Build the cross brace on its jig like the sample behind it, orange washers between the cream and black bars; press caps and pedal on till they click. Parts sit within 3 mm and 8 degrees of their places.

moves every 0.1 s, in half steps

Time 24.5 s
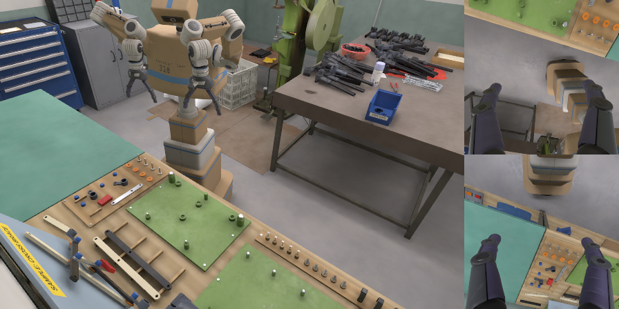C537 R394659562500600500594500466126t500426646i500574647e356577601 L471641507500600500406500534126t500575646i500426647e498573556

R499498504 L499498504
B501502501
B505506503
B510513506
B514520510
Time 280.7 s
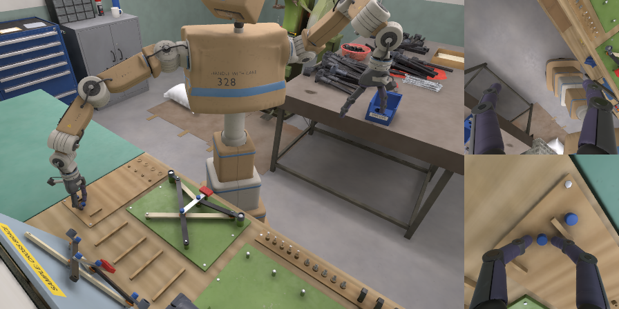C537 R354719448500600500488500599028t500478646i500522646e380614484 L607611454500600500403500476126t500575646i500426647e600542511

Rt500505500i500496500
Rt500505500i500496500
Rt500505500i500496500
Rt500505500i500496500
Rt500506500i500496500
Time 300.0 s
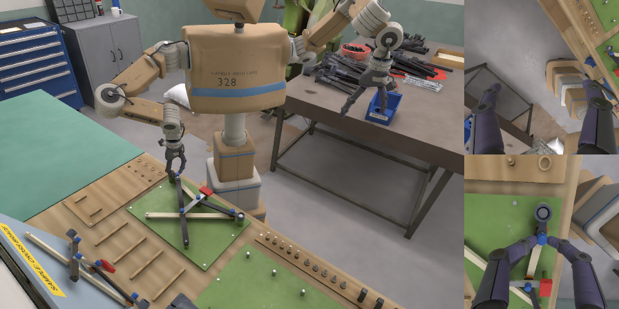C537 R445704479499600500562500579013t500485646i500515647e400611463 L607611454500600500403500476126t500575646i500426647e600542511

hold
hold
hold
R501502502
R503508501
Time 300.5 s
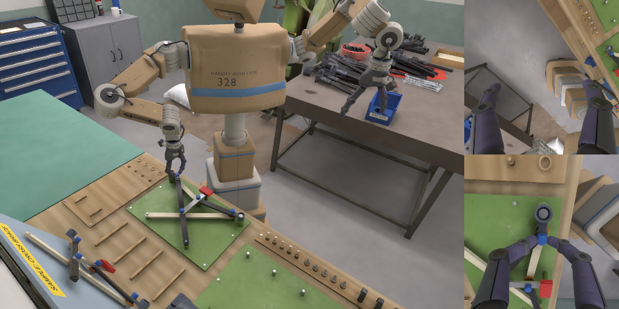C537 R445704479500600500562500579013t500485646i500515647e400612463 L607611454500600500403500476126t500575646i500426647e600542511

R502510503502500499500
R501506502
R501502502500500500500
R501502502
R499502503
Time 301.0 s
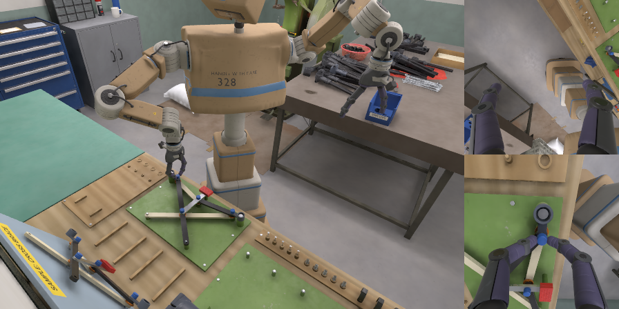C537 R445706479500600501562499579013t500485646i500515647e400613464 L607611454500600500403500476126t500575646i500426647e600542511

R499502503
hold
R501502502
hold
R501500502
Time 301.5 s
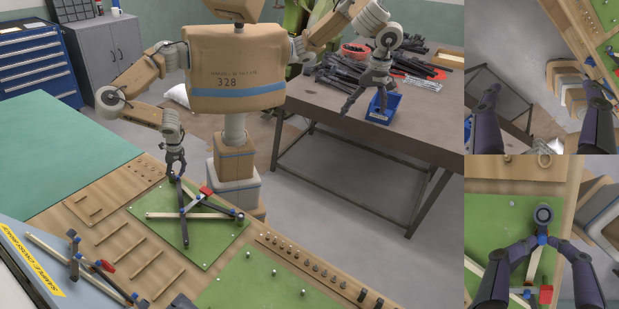C537 R445707479500600501562499579013t500485646i500515647e399614464 L607611454500600500403500476126t500575646i500426647e600542511

hold
hold
Rt500504499i500493498
Rt500501499i500498499
Rt500499500i500501500
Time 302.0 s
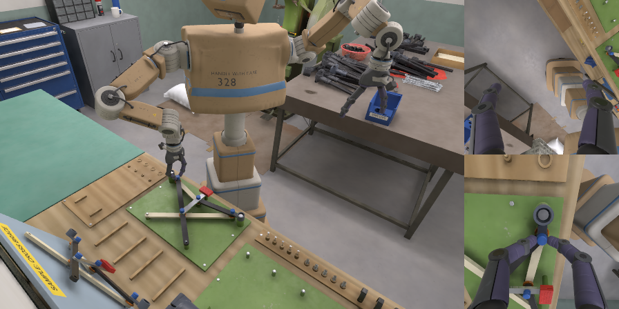C537 R445708479500600501562499579015t500485646i500516647e399614464 L607611454500600500403500476126t500575646i500426647e600542511

Rt500497500i500503500
Rt500495500i500505500
Rt500495500i500505500
Ri500503500
hold
hold
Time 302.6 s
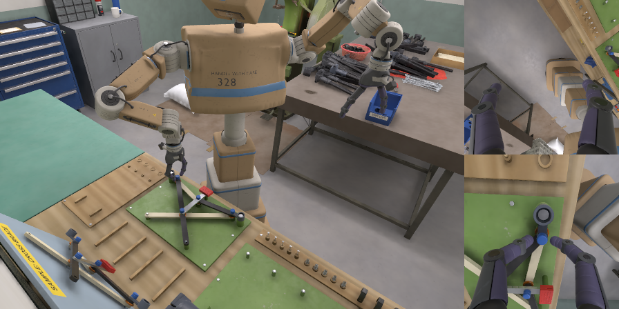C537 R445708479500600501562499579026t500479646i500521647e399614464 L607611454500600500403500476126t500575646i500426647e600542511

R500490504
R500482504
R498480504
R499486505498500501500
R500492504
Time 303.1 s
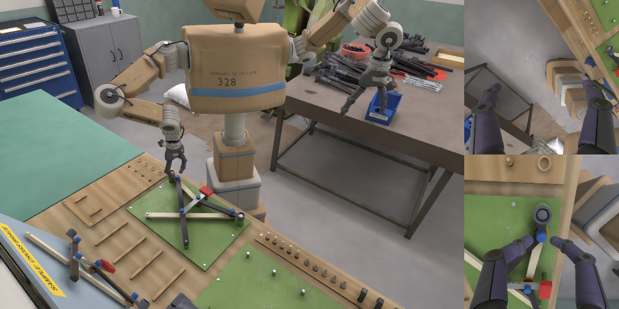C537 R445704480500600500562500579026t500479646i500521647e399612464 L607611454500600500403500476126t500575646i500426647e600542511

hold
R501496502
hold
Rt500505500i500494500
hold
Rt500505500i500494500
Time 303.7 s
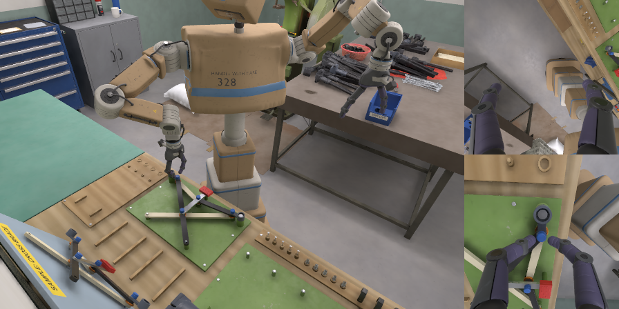C537 R445704480500600500562500579017t500483646i500517647e400612463 L607611454500600500403500476126t500575646i500426647e600542511

Rt500505500i500494500
Rt500505500i500494500
Rt500505500i500494500
Rt500505500i500494500
Rt500505500i500494500
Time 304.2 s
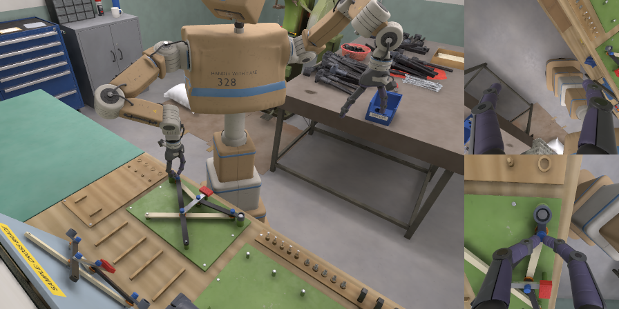C537 R445704480500600500562500579001t500491646i500508647e400612463 L607611454500600500403500476126t500575646i500426647e600542511

R499502503t500505500i500495499
R499508503t500502499i500496498
R499512503t500505497i500491496
R498516501t500505498i500492497
R498516501t500506498i500491497
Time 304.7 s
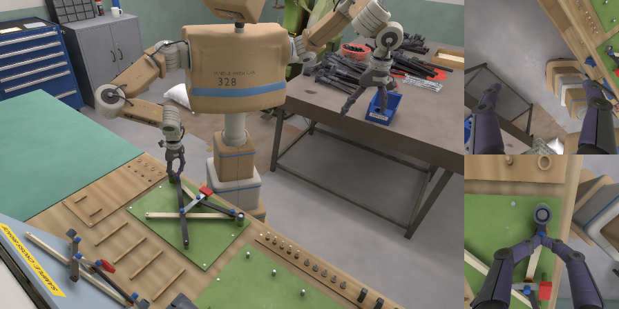C537 R445705479500600500561500579000t500492646i500505645e399613464 L607611454500600500403500476126t500575646i500426647e600542511

R499518503
R499518503
R498518504
R498520504
hold
hold
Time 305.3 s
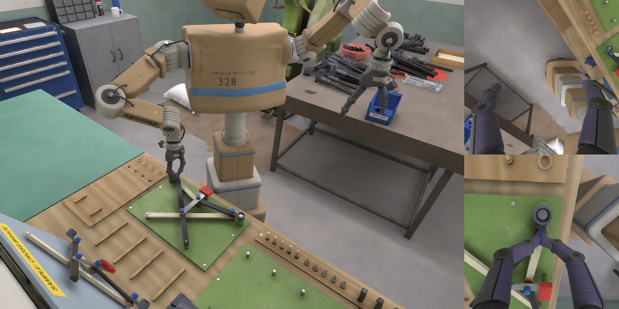C537 R445706479499600499561501579000t500491646i500503644e399613464 L607611454500600500403500476126t500575646i500426647e600542511

R497486502t500503499i500498500
R494474501t500488501i500515503
R474466500t500471501i500532502
R450462498t500467500i500536501
R421464494
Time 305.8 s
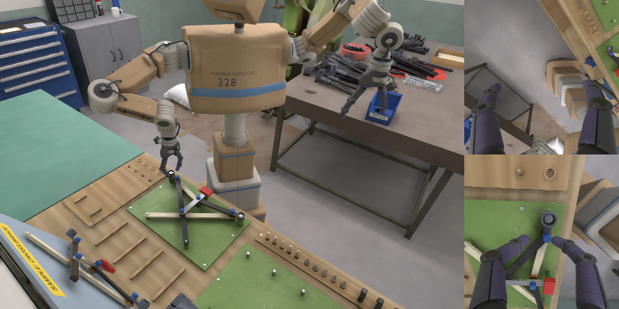C537 R439699478500600500562500579047t500466647i500530648e392608468 L607611454500600500403500476126t500575646i500426647e600542511

R403474494i500513499
R391478499502500499500
R388478505
R390478516
R399478527
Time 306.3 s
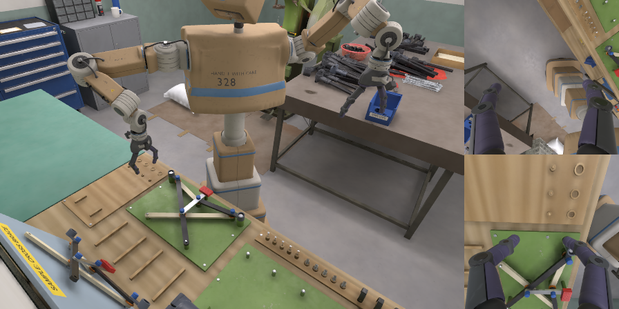C537 R411694479501600501562499579069t500456646i500542647e369598500 L607611454500600500403500476126t500575646i500426647e600542511

R411480531
R424482530e485486594
R450488521e497496560
R472492515
R488494507
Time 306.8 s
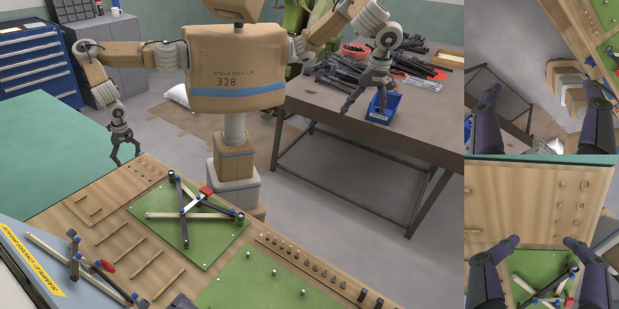C537 R393690485501600501562499579070t500456646i500542647e366594522 L607611454500600500403500476126t500575646i500426647e600542511

R498496504500500500500
hold
hold
hold
hold
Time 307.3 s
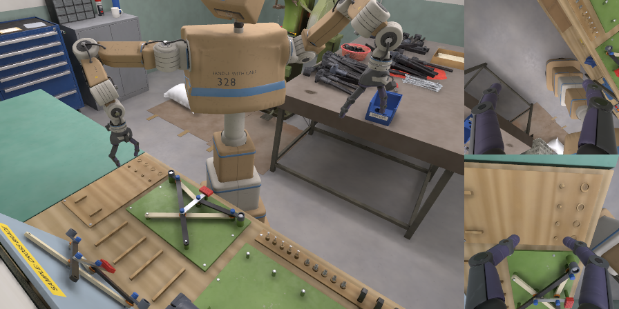C537 R393690485501600501562499579070t500456646i500542647e366594523 L607611454500600500403500476126t500575646i500426647e600542511

hold
hold
hold
hold
hold
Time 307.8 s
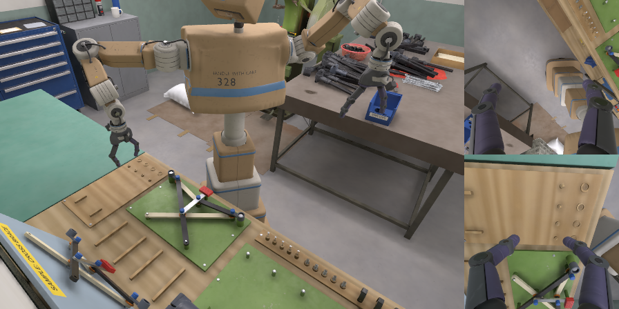C537 R393690485501600501562499579070t500456646i500542647e366594522 L607611454500600500403500476126t500575646i500426647e600542511

done
